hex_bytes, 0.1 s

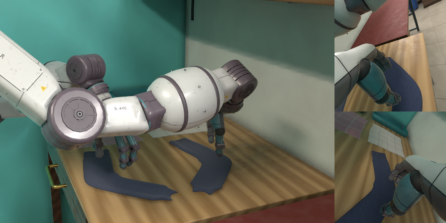R 154 471 1165, 0 100 0, -5 0 100, 78, tips 21 9 153, 30 107 155, 6 107 154. L -144 463 1046, 0 100 1, -77 -1 63, 78, tips 22 -9 153, 30 -108 155, 6 -107 154. Base. Camera 543, 0 30 95, 100 -1 0

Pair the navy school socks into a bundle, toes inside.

80080080080080080057F80080080080080080080080080080080080080080080057F800800800800800800800800800800800800
